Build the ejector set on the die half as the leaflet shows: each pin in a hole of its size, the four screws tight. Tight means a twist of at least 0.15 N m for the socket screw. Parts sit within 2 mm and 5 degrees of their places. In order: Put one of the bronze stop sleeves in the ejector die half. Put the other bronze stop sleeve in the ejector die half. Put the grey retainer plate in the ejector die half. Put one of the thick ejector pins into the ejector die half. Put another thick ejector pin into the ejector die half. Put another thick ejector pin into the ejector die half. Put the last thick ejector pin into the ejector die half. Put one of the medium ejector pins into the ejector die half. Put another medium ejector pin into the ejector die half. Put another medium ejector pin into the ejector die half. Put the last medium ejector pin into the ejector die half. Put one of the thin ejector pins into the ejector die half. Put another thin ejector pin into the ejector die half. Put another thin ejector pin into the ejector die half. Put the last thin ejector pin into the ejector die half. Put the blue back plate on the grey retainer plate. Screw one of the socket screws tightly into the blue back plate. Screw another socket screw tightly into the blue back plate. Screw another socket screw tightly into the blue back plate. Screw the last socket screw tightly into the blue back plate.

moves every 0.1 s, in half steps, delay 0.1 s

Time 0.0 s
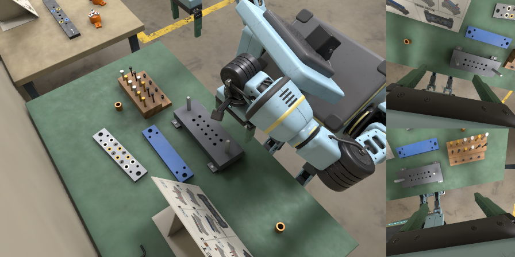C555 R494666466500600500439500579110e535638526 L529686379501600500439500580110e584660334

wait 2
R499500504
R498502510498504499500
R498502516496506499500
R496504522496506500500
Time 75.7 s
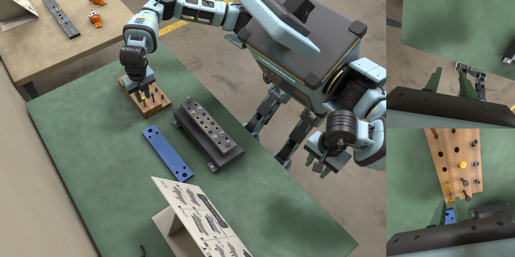C555 R448734446500600500582500558024e469681520 L592717361500600500435500576042e662689347

hold
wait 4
R500500500500500500476
hold
hold
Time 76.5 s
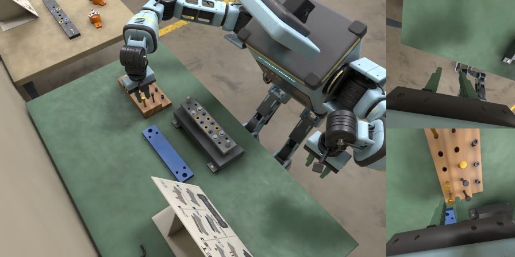C555 R449734446500600500582500558017e469681521 L592717361500600500435500576042e662689347

hold
R500490500
R500470500
R501442498
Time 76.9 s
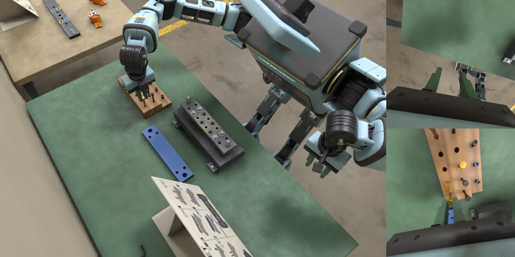C555 R449733446500600500582500558012e469681520 L592717361500600500435500576042e662689347

R501416498e512460493
R501402498
R504396497
R521412488
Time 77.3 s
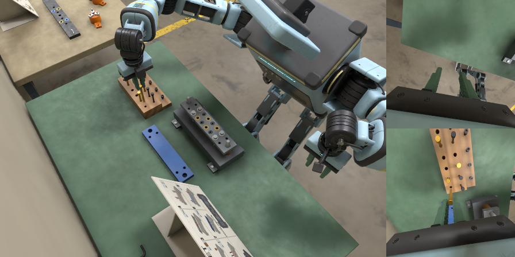C555 R449714446500600500582500558012e472674519 L592717361500600500435500576042e662689347

R552438474
R576466461
R588486455e514476471
R590498454e515478469
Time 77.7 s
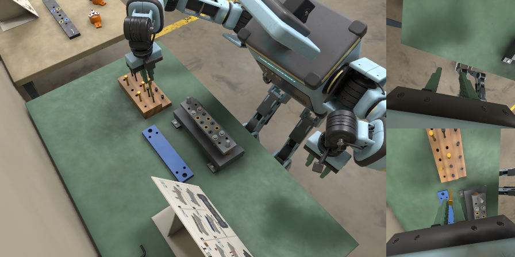C555 R461702440499600500582501558012e475667514 L592717361500600500435500576042e662689347

R593500453e514482467
R595500454e515482459
R593500453e518482453
R593500453501500498500e521482450
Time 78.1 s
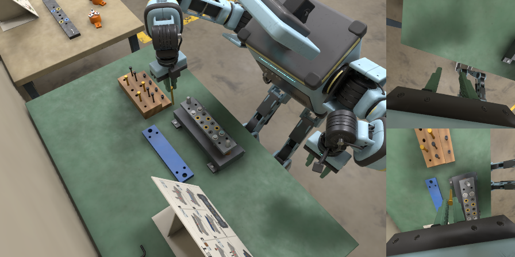C555 R482702429499600500582501558012e478662506 L592717361500600500435500576042e662689347

R591500452e525482448
R593500453e528484445
R593498453e534484443
R584500458e534486447
